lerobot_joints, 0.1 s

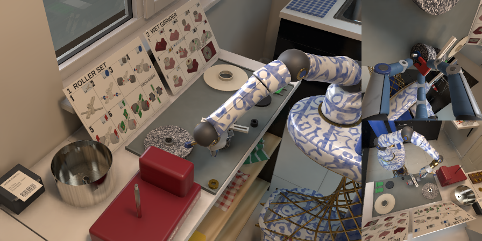R joints -61 59 -2 67 -25 90 144, 387 339 953, 13 -69 -72, 20 -69 70, 32, tips 0 -30 146, 19 10 147, -19 9 147. Torso joints 587. Base. Camera -32 1269 1961, 39 -63 -67, -84 -54 1
{"j1.pos": -61.3, "j2.pos": 58.5, "j3.pos": -2.3, "j4.pos": 67.3, "j5.pos": -25.4, "j6.pos": 90.2, "j7.pos": 143.5, "grip.pos": 23, "thumb_x.pos": 0.0, "thumb_y.pos": -29.9, "thumb_z.pos": 146.3, "index_x.pos": 18.8, "index_y.pos": 9.8, "index_z.pos": 146.6, "middle_x.pos": -18.7, "middle_y.pos": 9.3, "middle_z.pos": 147.1, "t1.pos": 587.3, "forward.pos": 0.0, "left.pos": 0.0, "turn_left.pos": 0.0}

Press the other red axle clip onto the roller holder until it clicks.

{"j1.pos": -61.3, "j2.pos": 58.7, "j3.pos": -2.3, "j4.pos": 67.5, "j5.pos": -25.4, "j6.pos": 89.9, "j7.pos": 143.6, "grip.pos": 12, "thumb_x.pos": 0.0, "thumb_y.pos": -30.4, "thumb_z.pos": 146.7, "index_x.pos": 10.9, "index_y.pos": 8.6, "index_z.pos": 144.1, "middle_x.pos": -10.4, "middle_y.pos": 8.4, "middle_z.pos": 145.0, "t1.pos": 587.2, "forward.pos": 0.0, "left.pos": 0.1, "turn_left.pos": 0.0}
